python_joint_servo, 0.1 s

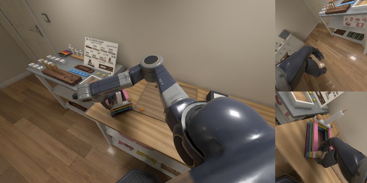R joints 15 89 -105 80 64 -96 105, 520 -119 120, -21 -11 -97, 74 -67 -9, 24, tips 14 28 124, 24 67 126, 7 68 127, -10 42 56, -22 42 51. L joints 87 55 -49 118 57 -102 12, 386 411 250, 0 0 -100, -99 -17 0, 32, tips 15 -23 124, 23 -70 125, 7 -70 125, -10 -40 66, -22 -39 59. Torso joints 613. Base. Head -34 46. Camera 100 -44 656, 57 -39 -72, -56 -83 0
right.servo_j([0.258, 1.550, -1.828, 1.398, 1.120, -1.677, 1.833])
right.gripper.move(0.024)
right.move_thumb(0.014, 0.028, 0.124)
right.move_index(0.024, 0.067, 0.126)
right.move_middle(0.007, 0.068, 0.127)
right.move_ring(-0.010, 0.042, 0.056)
right.move_little(-0.022, 0.042, 0.051)
left.servo_j([1.524, 0.960, -0.861, 2.060, 0.997, -1.774, 0.205])
left.gripper.move(0.032)
left.move_thumb(0.015, -0.023, 0.124)
left.move_index(0.023, -0.070, 0.125)
left.move_middle(0.007, -0.070, 0.125)
left.move_ring(-0.010, -0.040, 0.066)
left.move_little(-0.022, -0.039, 0.059)
torso.move(0.613)
base.move(0.000, 0.000, 0.000)
head.move(-0.600, 0.804)

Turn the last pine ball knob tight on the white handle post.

right.servo_j([0.329, 1.559, -1.832, 1.496, 1.068, -1.572, 1.705])
right.gripper.move(0.029)
right.move_thumb(0.014, 0.025, 0.124)
right.move_index(0.024, 0.070, 0.126)
right.move_middle(0.007, 0.071, 0.127)
right.move_ring(-0.010, 0.041, 0.056)
left.servo_j([1.524, 0.960, -0.860, 2.062, 0.998, -1.775, 0.207])
left.move_middle(0.006, -0.071, 0.125)
left.move_little(-0.021, -0.039, 0.058)
